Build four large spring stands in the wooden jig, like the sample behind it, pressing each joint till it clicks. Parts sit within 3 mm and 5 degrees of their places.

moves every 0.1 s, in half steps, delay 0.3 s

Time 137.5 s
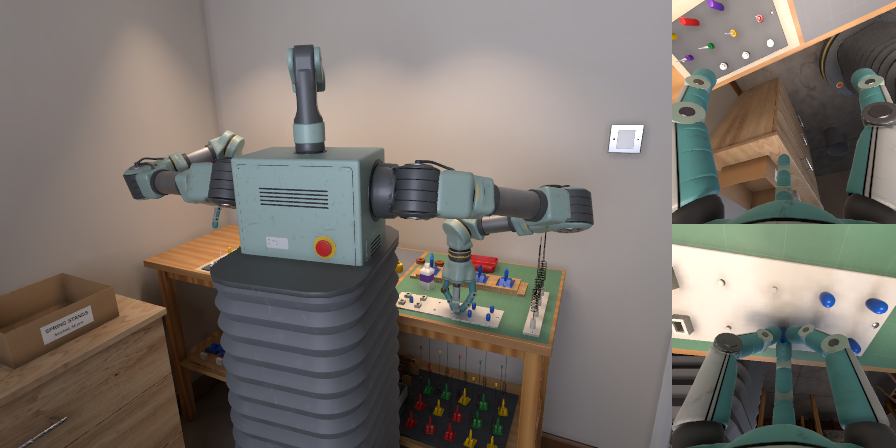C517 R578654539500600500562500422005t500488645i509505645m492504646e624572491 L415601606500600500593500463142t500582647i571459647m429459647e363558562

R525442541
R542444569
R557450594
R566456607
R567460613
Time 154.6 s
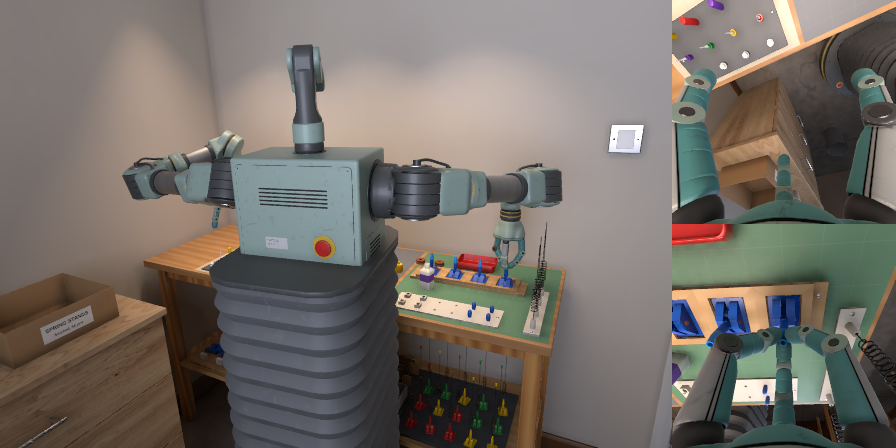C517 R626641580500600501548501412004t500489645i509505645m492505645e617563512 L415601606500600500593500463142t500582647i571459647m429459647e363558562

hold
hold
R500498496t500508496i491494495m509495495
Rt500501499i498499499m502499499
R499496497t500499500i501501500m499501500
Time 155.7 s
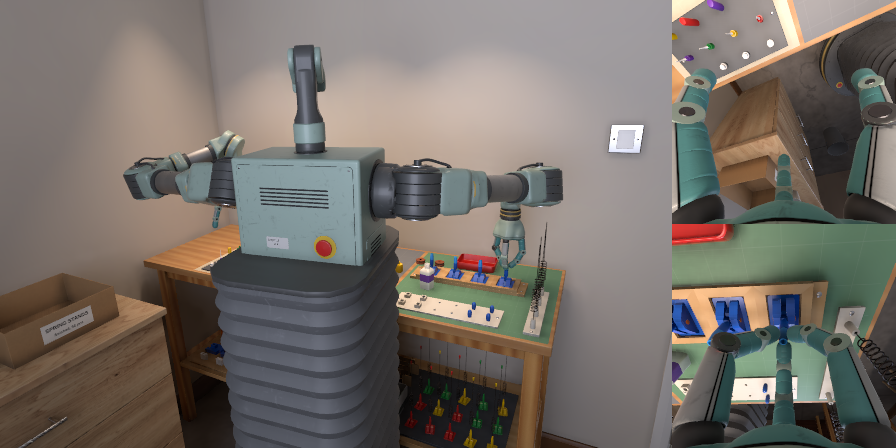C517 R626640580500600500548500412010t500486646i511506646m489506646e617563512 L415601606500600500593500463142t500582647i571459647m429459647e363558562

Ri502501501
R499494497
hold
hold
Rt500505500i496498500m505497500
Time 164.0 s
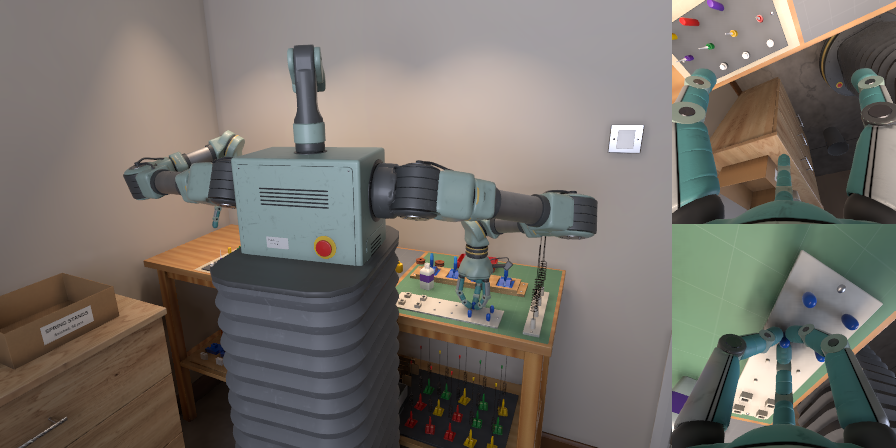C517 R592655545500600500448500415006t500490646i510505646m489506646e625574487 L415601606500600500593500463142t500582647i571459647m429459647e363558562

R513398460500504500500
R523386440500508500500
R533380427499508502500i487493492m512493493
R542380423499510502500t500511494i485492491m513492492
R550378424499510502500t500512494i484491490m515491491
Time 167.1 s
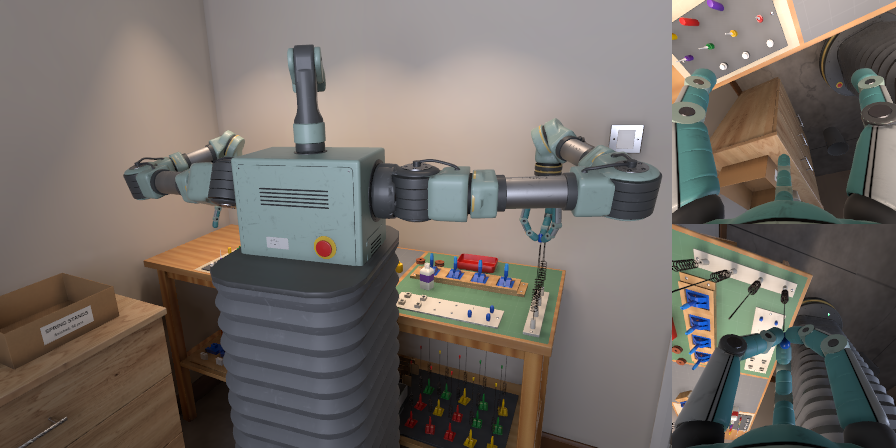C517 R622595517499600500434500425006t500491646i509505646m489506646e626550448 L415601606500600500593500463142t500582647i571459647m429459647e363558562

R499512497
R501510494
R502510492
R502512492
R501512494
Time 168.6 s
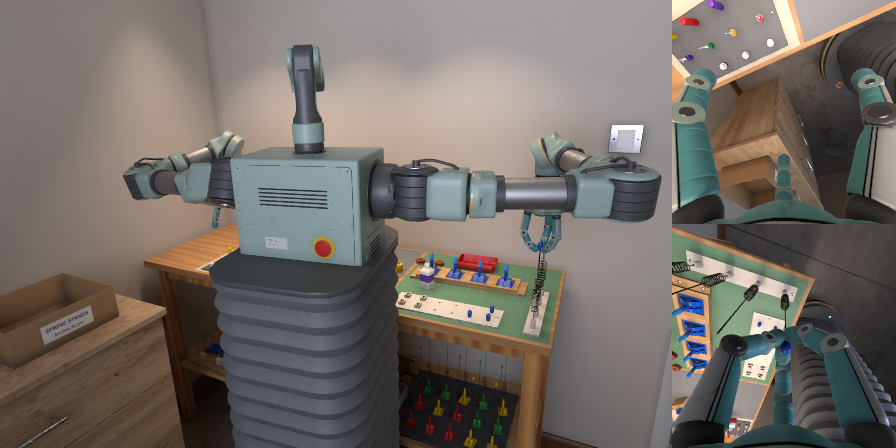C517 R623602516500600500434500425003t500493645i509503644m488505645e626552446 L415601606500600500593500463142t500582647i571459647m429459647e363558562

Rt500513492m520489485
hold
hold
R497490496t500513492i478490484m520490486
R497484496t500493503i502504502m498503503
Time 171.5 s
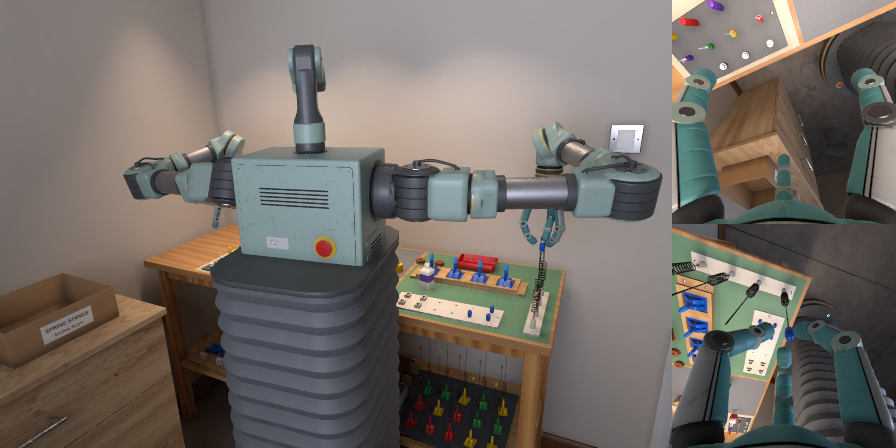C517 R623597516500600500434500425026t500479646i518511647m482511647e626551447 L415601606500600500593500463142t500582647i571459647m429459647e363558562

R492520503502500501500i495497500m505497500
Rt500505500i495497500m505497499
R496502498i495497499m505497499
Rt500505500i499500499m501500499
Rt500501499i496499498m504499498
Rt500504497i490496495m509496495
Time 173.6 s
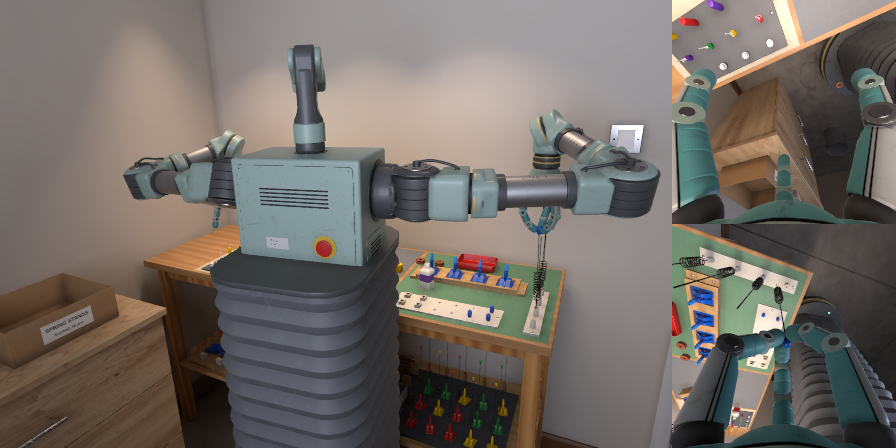C517 R621589519500600501434500425005t500492644i511504646m489503646e627549451 L415601606500600500593500463142t500582647i571459647m429459647e363558562

R435470620
R433472619
R433474619
R433476619t500507496i481494489m519494489
R435478620
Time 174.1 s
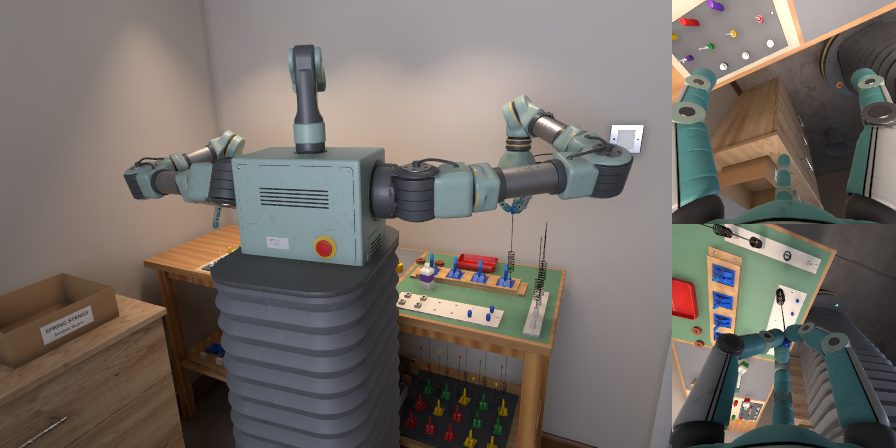C517 R611581540500600500434500425005t500492644i511504646m489503646e628546475 L416601607500600500593500463142t500582647i571459647m429459647e363558562

R435478620501500498500
R435478620e441466622
R435478620e432460616
R435480620e424464614
R438480619
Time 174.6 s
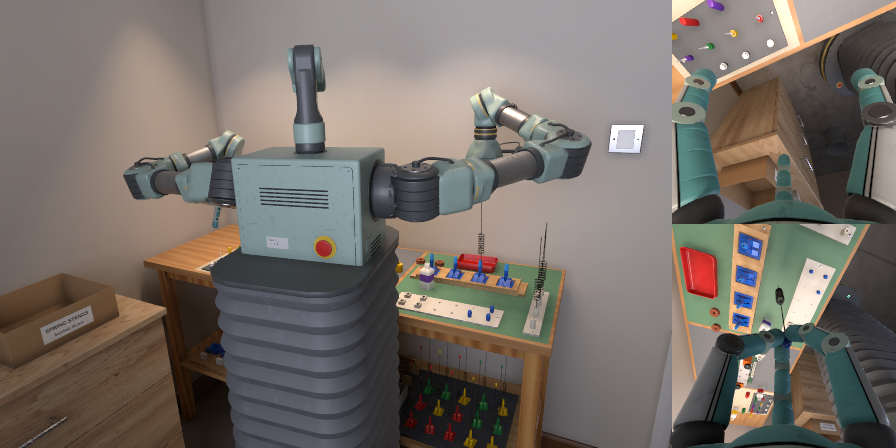C517 R597577565500600500434500425005t500492644i511504646m489504646e622541503 L415601606500600500593500463142t500582647i571459647m429459647e363558562

R438484619
R438486619t500506497i481495489m520495489
R440496611
R446506598
R461524570
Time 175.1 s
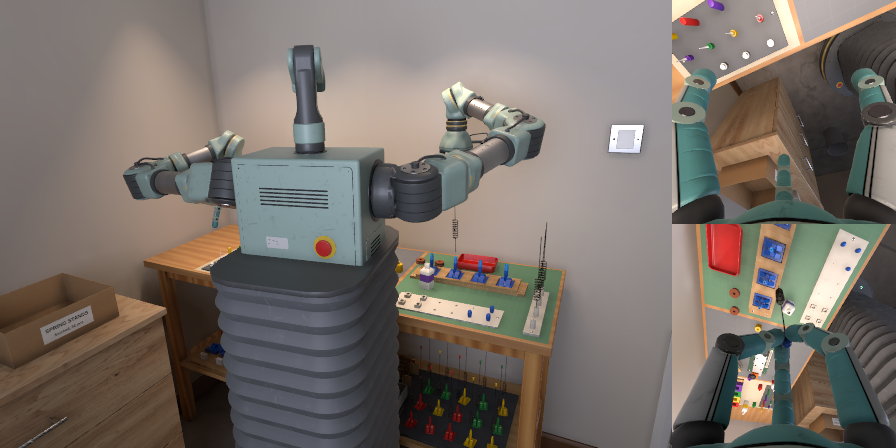C517 R585573590500600499434500425005t500492644i511504646m489504646e607534526 L415601606500600500593500463142t500582647i571459647m429459647e363558562

R477536542
R491532518
hold
Ri480495489
hold
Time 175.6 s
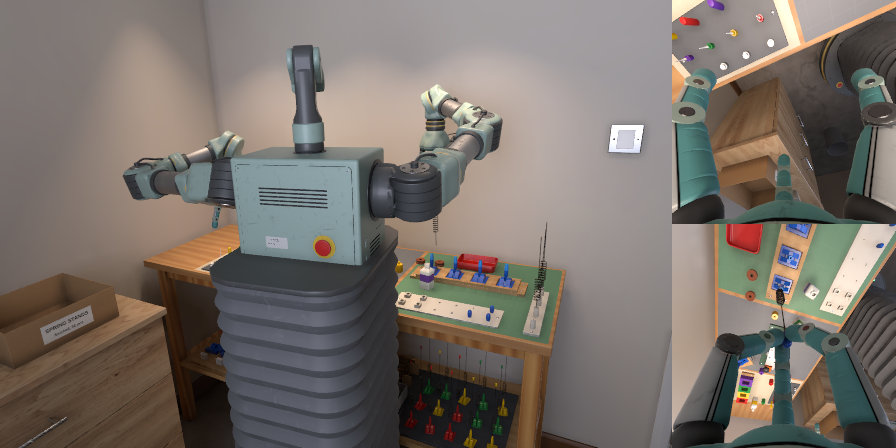C517 R574576609500600499434500425005t500492644i511504646m489504646e590533541 L415601607500600500593500463142t500582647i571459647m429459647e363558562

hold
hold
hold
hold
hold
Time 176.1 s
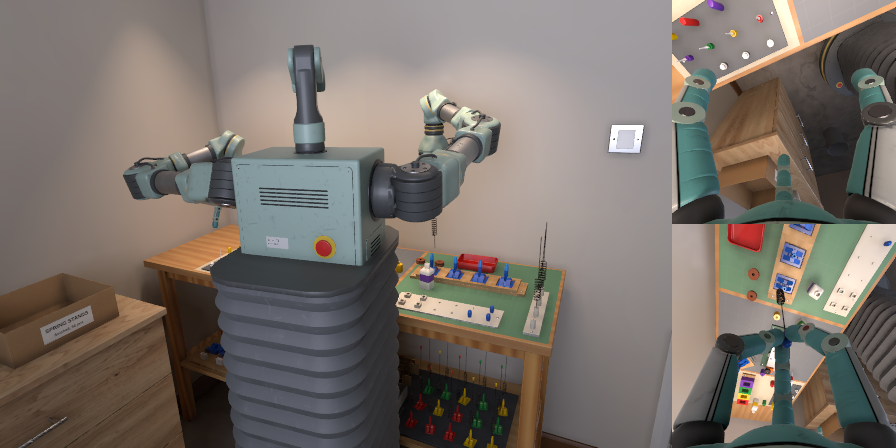C517 R574578610500600500434500425005t500492644i511504646m489504646e589535542 L415601606500600500593500463142t500582647i571459647m429459647e363558562

R499500493
R496502489
R493502488
R494502486
R492502485
R492504485t500505498
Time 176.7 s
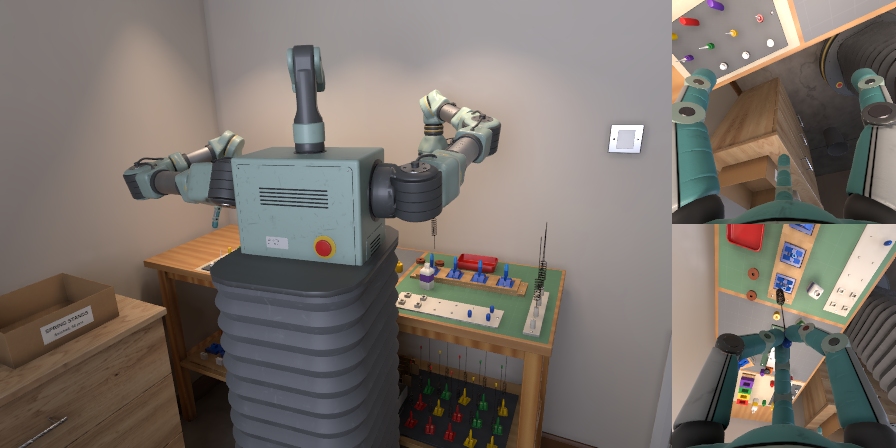C517 R574578610500600500434500425005t500492644i511504646m489504646e590535542 L415601606500600500593500463142t500582647i571459647m429459647e363558562

R492504485
R493504488m521495488
R495508491
R498510495
R500514496m520496489
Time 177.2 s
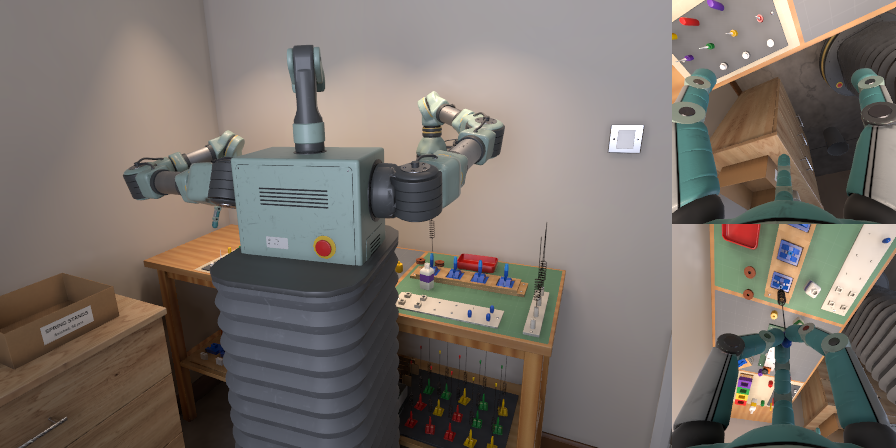C517 R572580607500600500434500425005t500491644i511504646m489504646e592537541 L415601606500600500593500463142t500582647i571459647m429459647e363558562

R502514496
R502514496
R502512496
R502512496
R502512496
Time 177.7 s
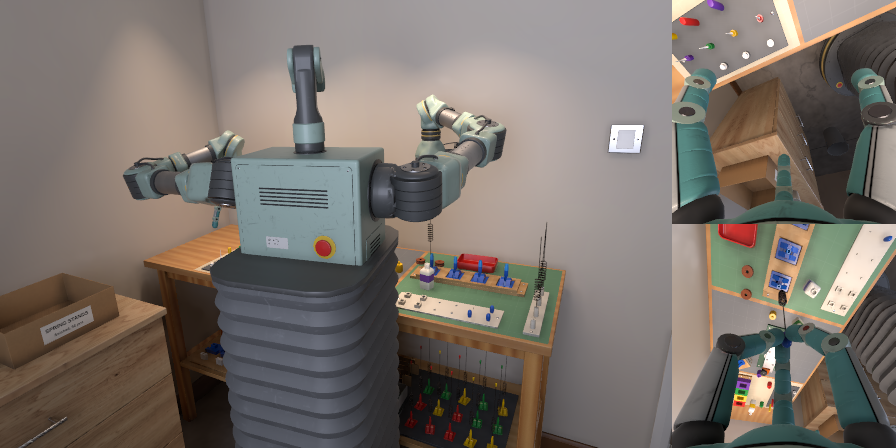C517 R571582607500600500434500425005t500492644i511504646m489504646e592538541 L415601606500600500593500463142t500582647i571459647m429459647e363558562

R504512497
R504510500i479496488
R508508502
R509508504
R509508504
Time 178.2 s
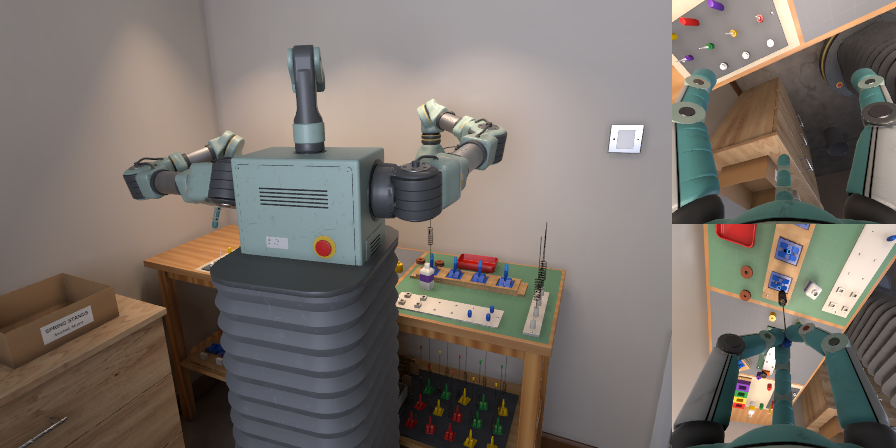C517 R571585607500600500434500425005t500492644i511504646m489504646e593541541 L415601606500600500593500463142t500582647i571459647m429459647e363558562

R509508504
R509508504
R509508504
R510508503
R508508502
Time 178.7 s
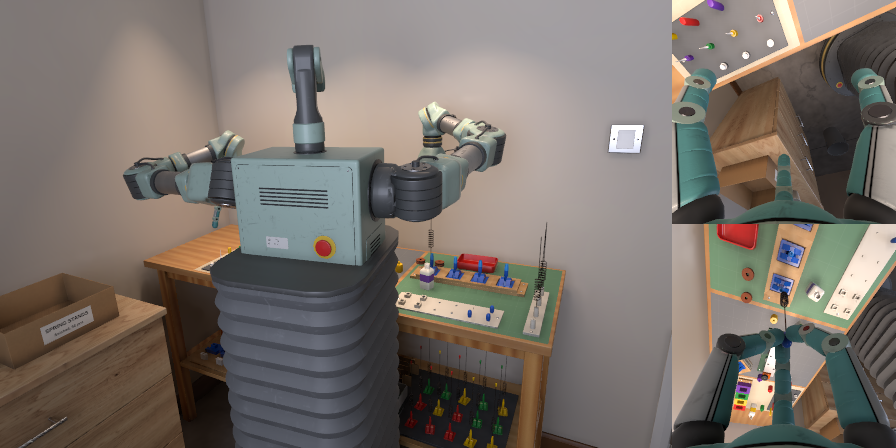C517 R573587608500600500434500425005t500492644i511505646m489504646e592542541 L415601606500600500593500463142t500582647i571459647m429459647e363558562

R504510500
R503512499
R504512497
R504512497
R504512497
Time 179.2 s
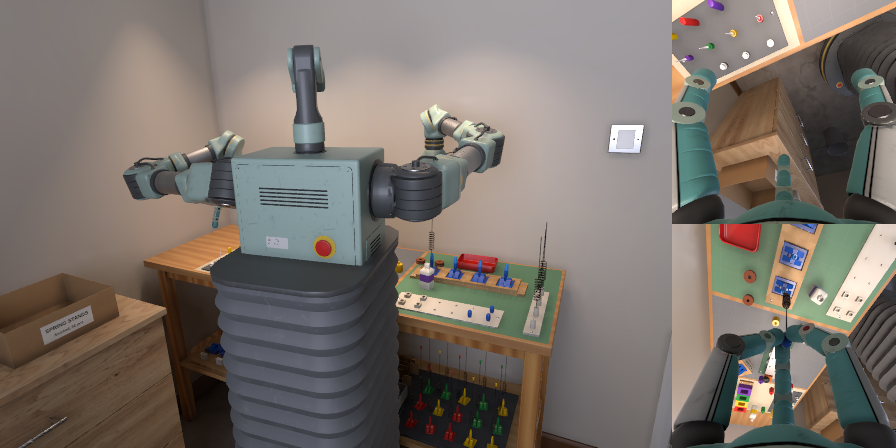C517 R574589609500600500434500425005t500492644i511505646m489504646e592543542 L415601606500600500593500463142t500582647i571459647m429459647e363558562

hold
R502504496
hold
Rt500504498m521496489
hold
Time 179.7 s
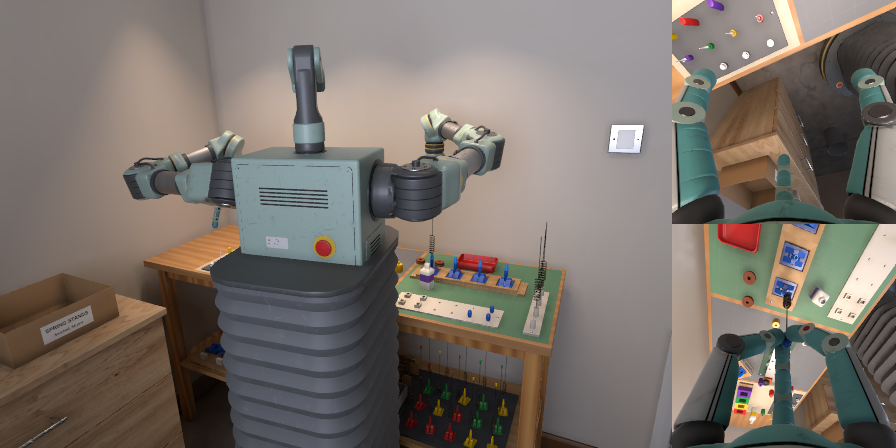C517 R575592610500600500434500425005t500492644i511505646m489504646e592545542 L415601606500600500593500463142t500582647i571459647m429459647e363558562

hold
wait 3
Rm521496488
hold
hold
hold
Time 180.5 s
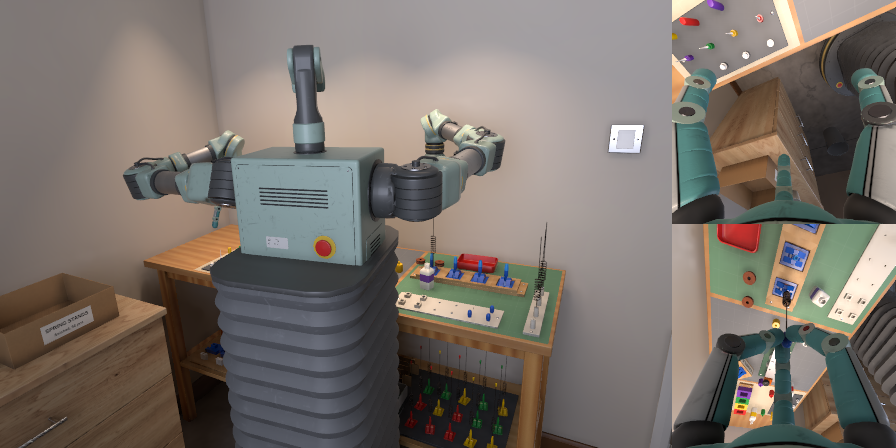C517 R575593610500600500434500425005t500492644i511505646m489504646e592545542 L415601606500600500593500463142t500582647i571459647m429459647e363558562

hold
R501486494
R501476494
R502466496
R502462496
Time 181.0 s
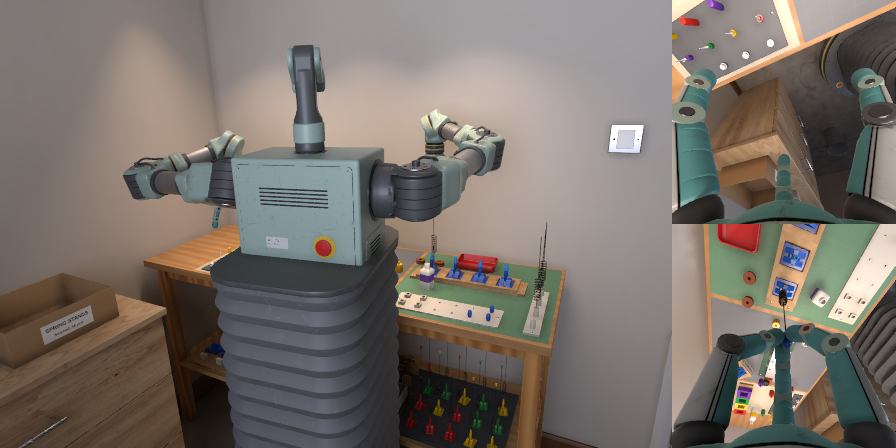C517 R575593610500600500434500425005t500492644i511505646m489504646e592545542 L415601606500600500593500463142t500582647i571459647m429459647e363558562

R501460498
R500462496e487482509
R500462496e486482506
R500462496e485480508
R500462496e485480508
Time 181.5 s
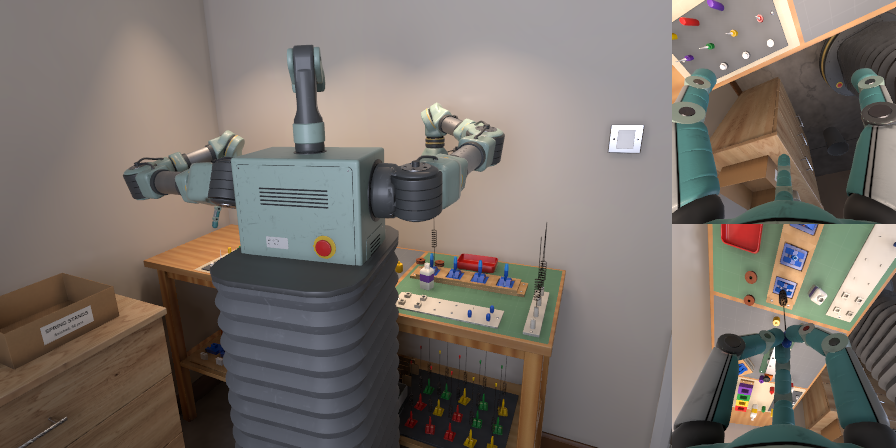C517 R575587609500600500434500425005t500492644i511505646m489504646e592541542 L415601606500600500593500463142t500582647i571459647m429459647e363558562

R502462496e485480508
R500472496e488486507
Re490492506
hold
R502496496
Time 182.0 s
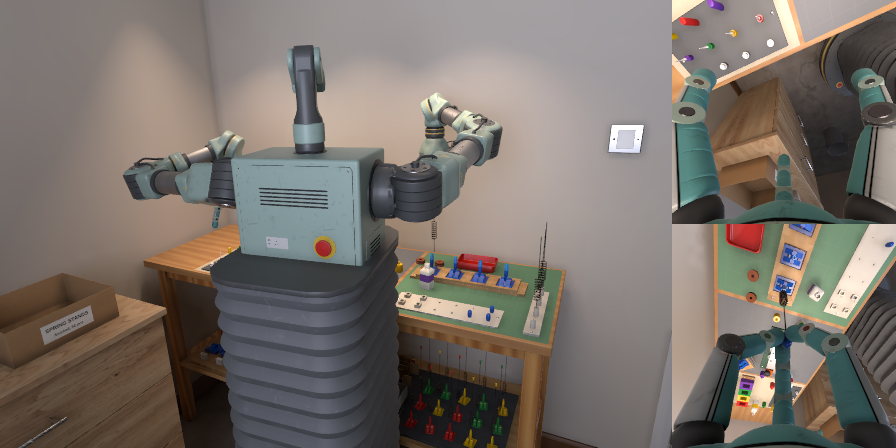C517 R575580609500600500434500425005t500492644i511505646m489504646e590537542 L415601606500600500593500463142t500582647i571459647m429459647e363558562

hold
hold
R500500496
R496502494
R494506495
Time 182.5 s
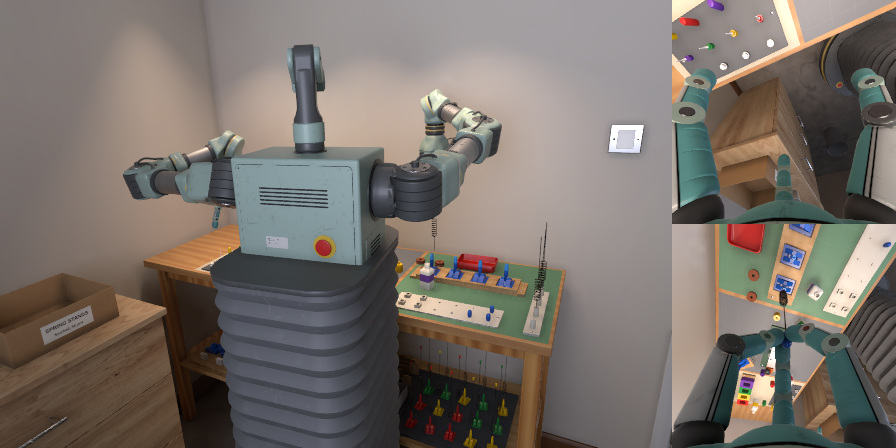C517 R575578609500600500434500425005t500492644i511505646m489504646e590536542 L415601606500600500593500463142t500582647i571459647m429459647e363558562

R492508494t500503498
R490510493i479496488
R492510494
R495512496
R500512496
R502514496
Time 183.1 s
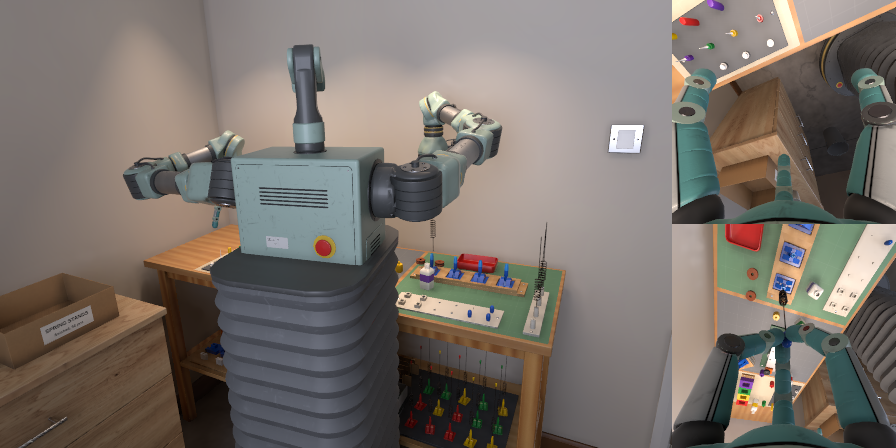C517 R573580609500600500434500425005t500491644i511505646m489504646e590537542 L415601606500600500593500463142t500582647i571459647m429459647e363558562

R502512496
R502516496
R502520496
R502498496
R504496497
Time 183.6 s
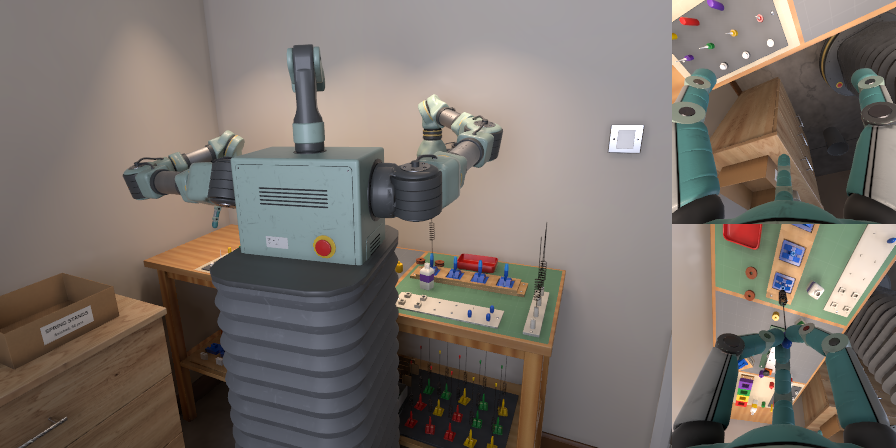C517 R573582609500600500434500425005t500492644i511505646m489504646e591539542 L415601606500600500593500463142t500582647i571459647m429459647e363558562

hold
hold
hold
hold
R500492496
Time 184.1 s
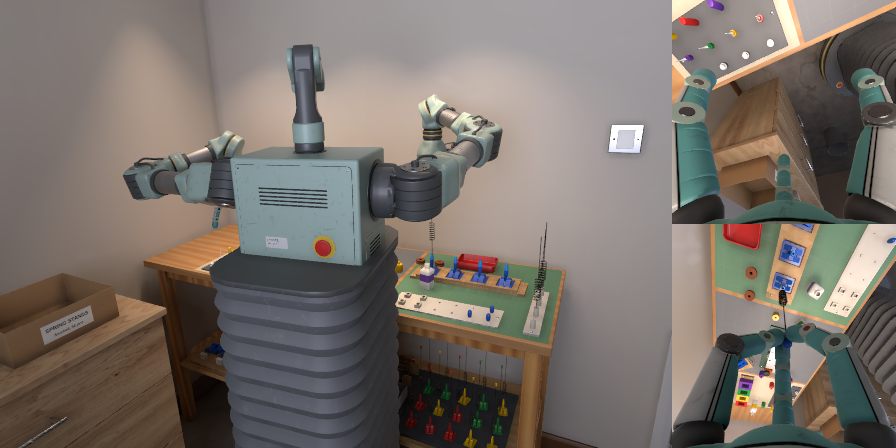C517 R573582609500600500434500425005t500492644i511505645m489504645e591538542 L415601606500600500593500463142t500582647i571459647m429459647e363558562

R500486496
R502480496
R500478496
R500482496
hold
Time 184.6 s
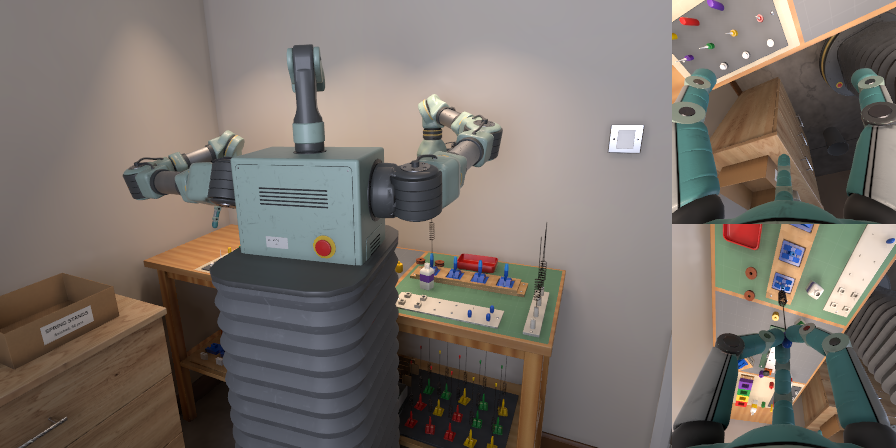C517 R573582609500600500434500425005t500491644i511505645m489504645e590538542 L415601606500600500593500463142t500582647i571459647m429459647e363558562

Rt500502499
hold
hold
hold
hold
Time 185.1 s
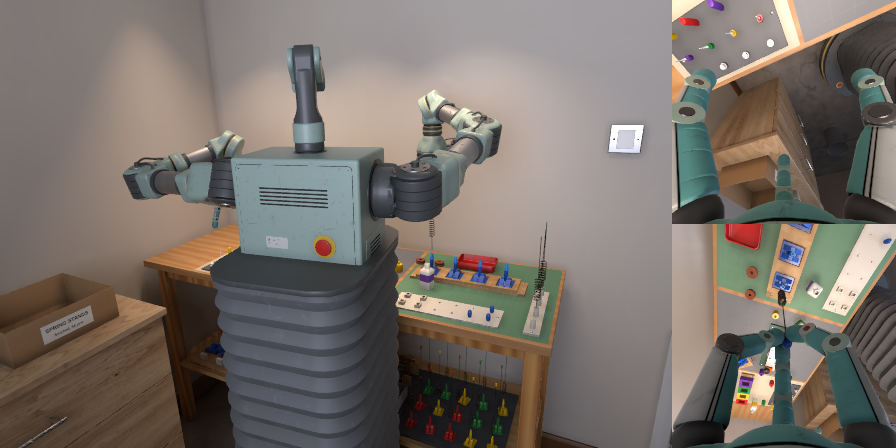C517 R573579609500600500434500425005t500491644i511505646m489504645e590536542 L415601606500600500593500463142t500582647i571459647m429459647e363558562

R501502494
R500506491
R499510488m521497488
R499510488
R500512491
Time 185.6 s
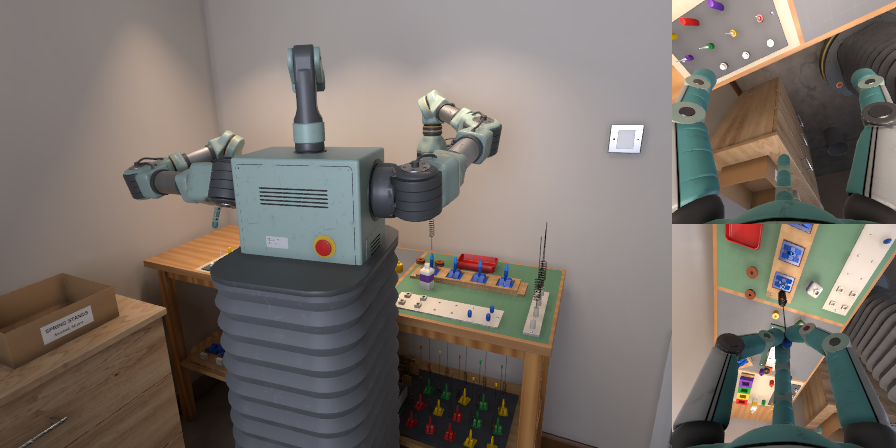C517 R573579609500600500434500425005t500491644i511505646m489504645e590536542 L415601606500600500593500463142t500582647i571459647m429459647e363558562

R499512493
R500514496
R500514496
R502514496
R502512496
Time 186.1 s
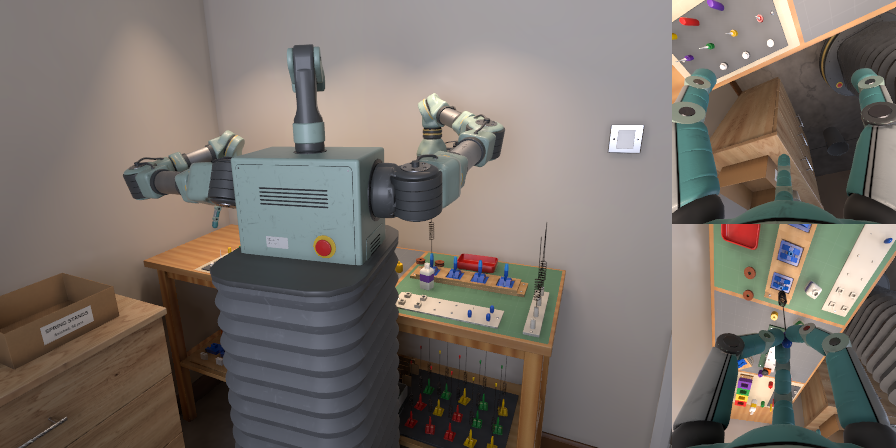C517 R572581608500600500434500425005t500491644i511505646m489504645e592538541 L415601606500600500593500463142t500582647i571459647m429459647e363558562

R502512496
R500512496
R502514496
R503512499
R506510501
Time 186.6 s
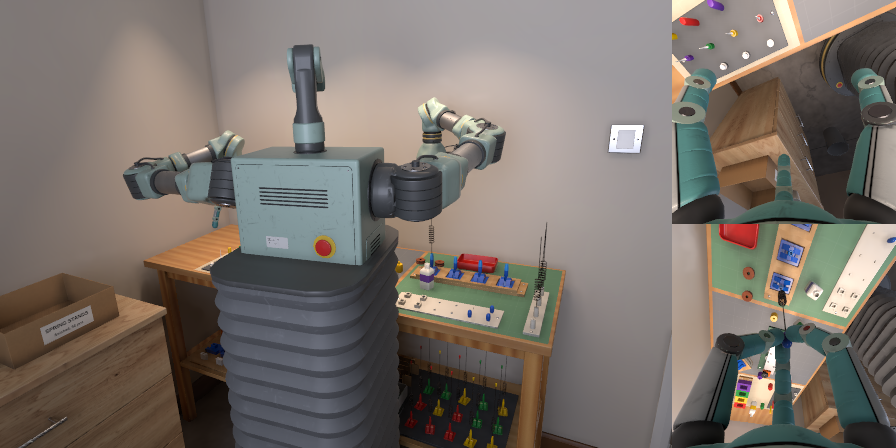C517 R572584608500600500434500425005t500491644i511505646m489504645e592540541 L415601606500600500593500463142t500582647i571459647m429459647e363558562

R507510503i478496488
R507510503
R507512503
R508510502
R508510502
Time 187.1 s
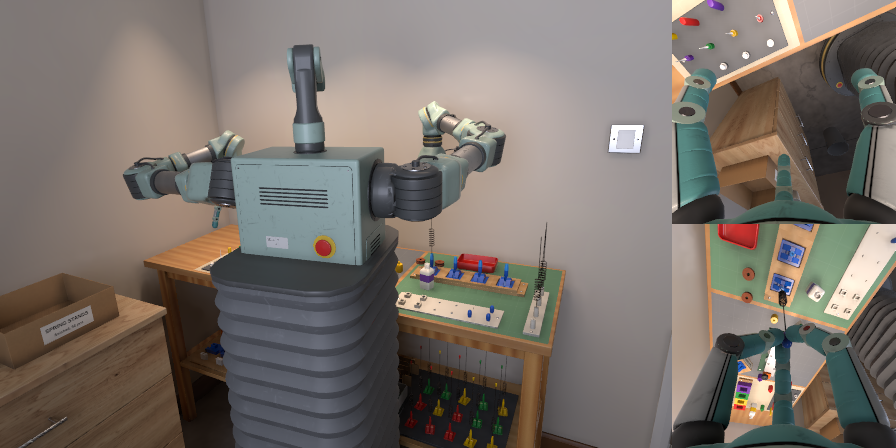C517 R573587608500600500434500425005t500491644i511505646m489504645e592542541 L415601606500600500593500463142t500582647i571459647m429459647e363558562

R506510501
R504512500
R504516497
R504518497
R502498496m521497489
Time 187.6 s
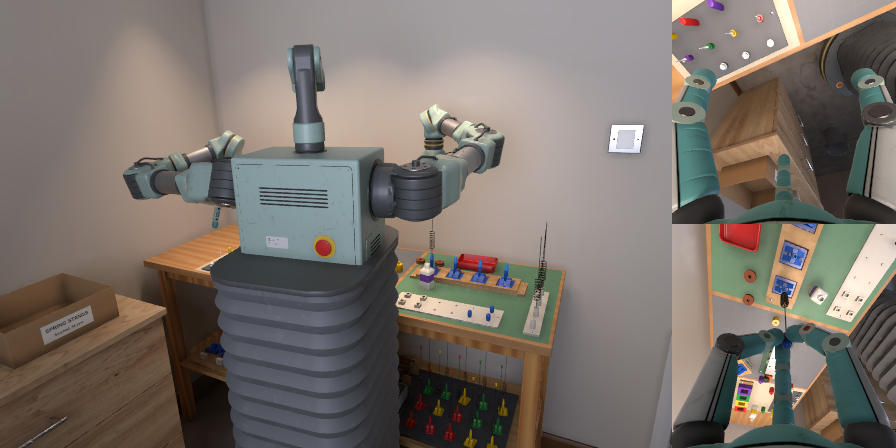C517 R574589609500600500434500425005t500491644i511505646m489504645e592543542 L415601606500600500593500463142t500582647i571459647m429459647e363558562

hold
hold
hold
hold
hold
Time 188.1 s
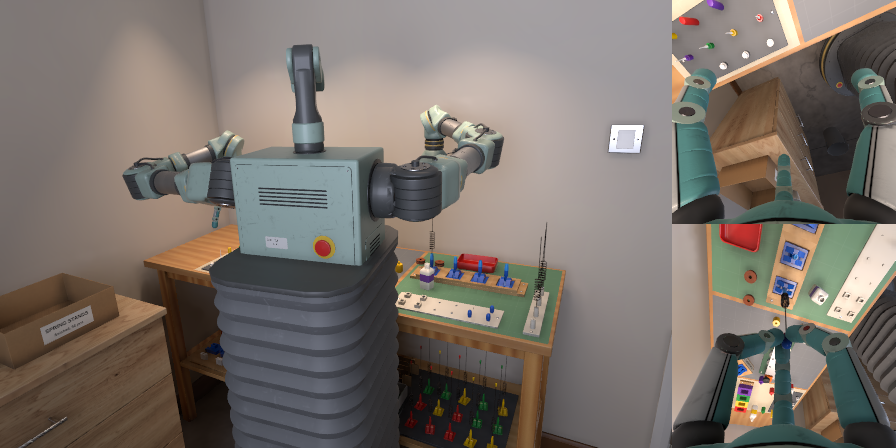C517 R574590610500600500434501425005t500491644i511505645m489504645e592543542 L415601606500600500593500463142t500582647i571459647m429459647e363558562

Rt500501500i486496493m513496494
R500496496i496499499m504500499
Rt500499500i501501500m499501500
R500492496t500498500i502502500m498502500
R500478496t500496499i503502499m498502499
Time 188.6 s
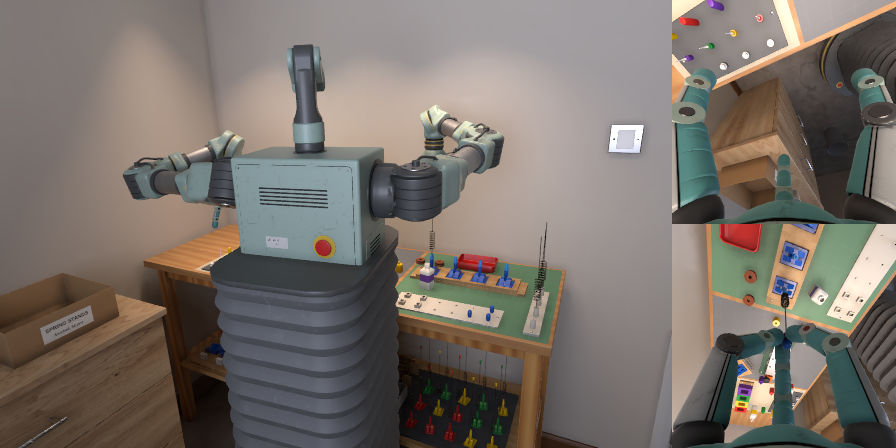C517 R574590610500600500434500425005t500491644i511505645m489504645e592543542 L415601606500600500593500463142t500582647i571459647m429459647e363558562

R500462496t500494500i504503500m496503500
R501444494t500491501i506505500m494505500
R503438486t500492502i505505501m494505501
R507458463t500494502m496504501
R510490438t500496501i502502501
R515532414
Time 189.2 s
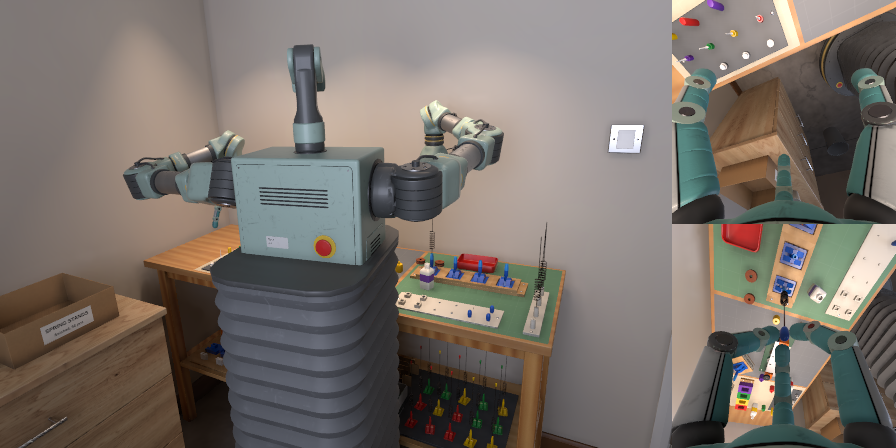C517 R574585610500600500434500425018t500484644i516508646m484507645e591540542 L415601606500600500593500463142t500582647i571459647m429459647e363558562

R518560400
R518578393
R517584392
R514586393e563580426 Le503502504
R514588393
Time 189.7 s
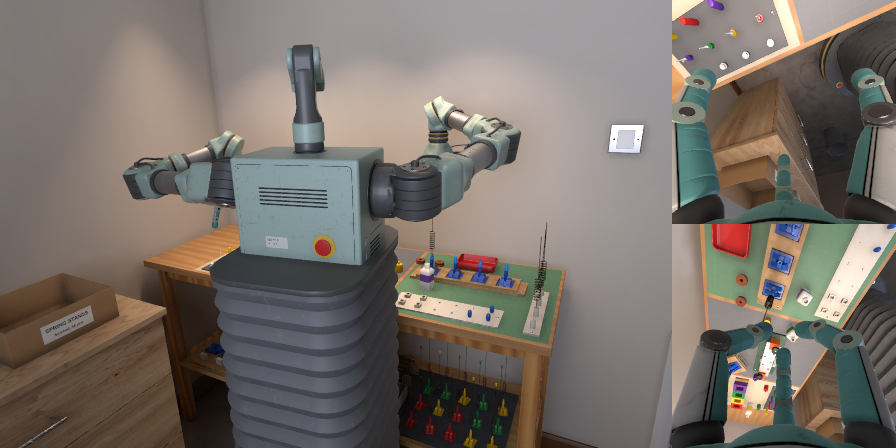C517 R576584598501600501434501425029t500477646i520511647m480511646e601541533 L415601606500600500593500463142t500582647i571459647m429459647e363558562

R514590393
R516592394
R517592397
R517592397
R517592397499500502500
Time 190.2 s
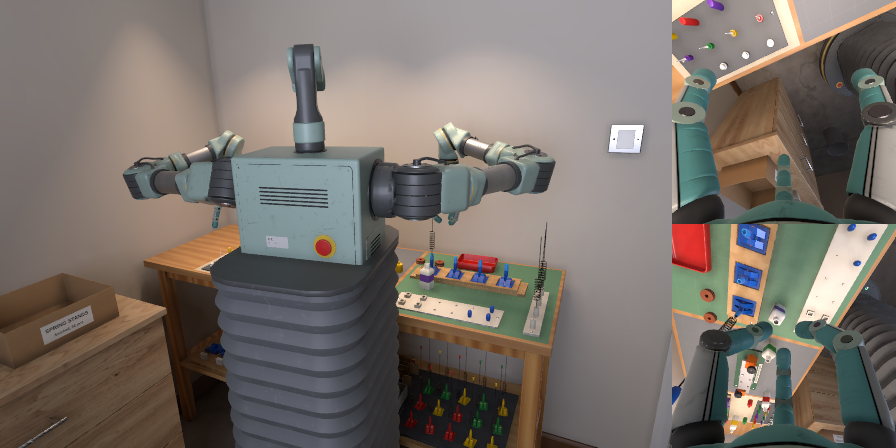C517 R579600579501600501434501425029t500477646i520511647m480511646e615556517 L415601606500600500593500463142t500582647i571459647m429459647e363558562

R515592396
R514594398
R513594400
R514596402m500501500
R514596407
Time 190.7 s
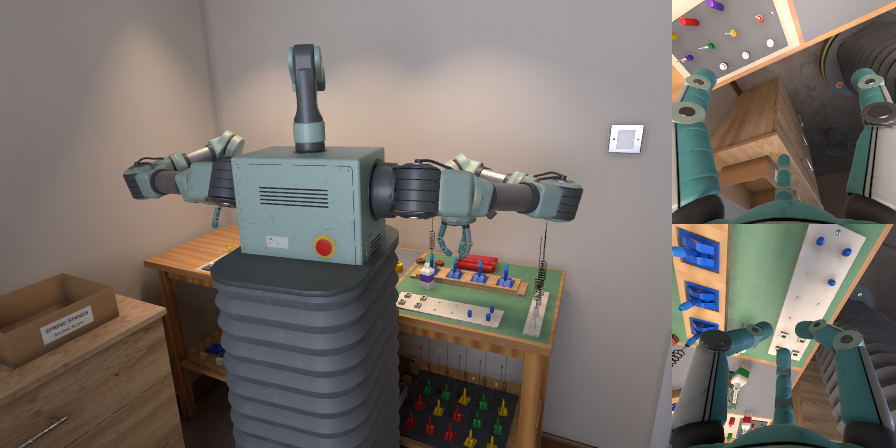C517 R582622556500600500434500425029t500477646i520511647m480511646e622569499 L415601606500600500593500463142t500582647i571459647m429459647e363558562

R512590426
R508578446
R503552470
hold
hold
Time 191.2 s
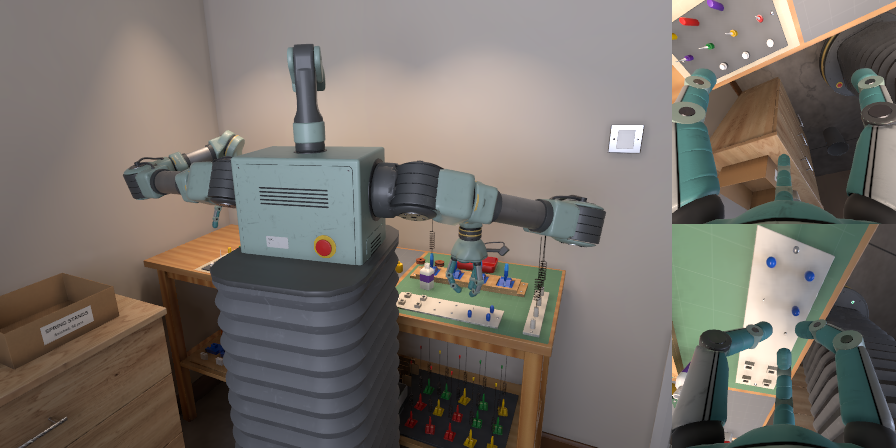C517 R585640539500600500434500425029t500477646i520511647m480511646e625577480 L415601606500600500593500463142t500582647i571459647m429459647e363558562

hold
hold
hold
hold
hold
